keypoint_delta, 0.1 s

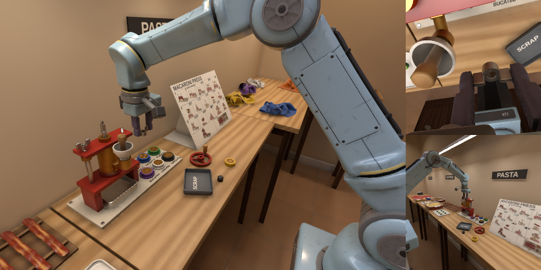R -155 285 517, 0 100 0, 48 0 88, 37. Base. Camera 528, 3 48 87, 100 -7 0

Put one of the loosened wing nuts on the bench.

R545512475520501534485501470 B500500500
